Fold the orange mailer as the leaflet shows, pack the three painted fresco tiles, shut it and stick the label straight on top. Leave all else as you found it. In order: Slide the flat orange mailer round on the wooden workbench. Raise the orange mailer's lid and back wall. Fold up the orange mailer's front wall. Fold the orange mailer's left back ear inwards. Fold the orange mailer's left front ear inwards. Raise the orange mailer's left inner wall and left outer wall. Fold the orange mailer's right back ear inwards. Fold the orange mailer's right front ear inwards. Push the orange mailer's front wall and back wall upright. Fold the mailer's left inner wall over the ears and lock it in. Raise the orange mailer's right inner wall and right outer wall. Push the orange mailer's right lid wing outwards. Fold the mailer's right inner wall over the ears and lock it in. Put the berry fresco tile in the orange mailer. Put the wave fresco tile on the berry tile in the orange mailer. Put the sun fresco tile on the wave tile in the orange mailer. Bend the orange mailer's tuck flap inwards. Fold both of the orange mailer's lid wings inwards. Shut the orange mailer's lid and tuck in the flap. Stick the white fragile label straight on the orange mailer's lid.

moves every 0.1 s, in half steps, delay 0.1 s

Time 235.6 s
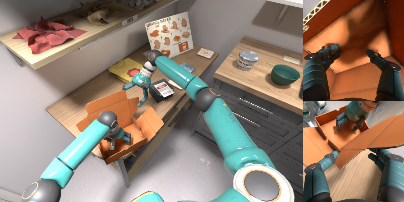C550 R481653377452577458413451509074t500453645i512545646m488545647e558617346 L466694344504599512400503504067t500542645i512457647m488459647e427636272

R570472550501498503500t500504500i500496500m500496500 Lt500496500i500506501
R574474547504496505500t500513500i500490500m500491500
R573480539506494506500t500503500i500497500m500497500
R565494525506492509500t500508499i500493499m500493499
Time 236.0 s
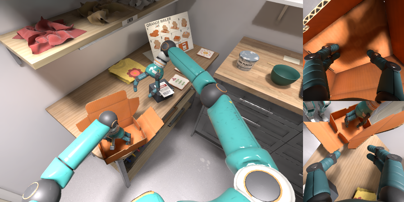C550 R496647387450576459415448506061t500461645i512539646m488540647e562612347 L466694344503599512400503504067t500542645i512457646m488459647e427636272

R555506511508492510500t500520495i500483497m500483497 L498522496i500507502
R550518500508492510500t500506500i500495500m500495500e567516494 L496504495t500495501
R546524492509492511500t500517496i500486498m500486498 L491488496
R545524487508492513500t500492502i500504501m500504501 L472488498501504503500t500500501i500506500
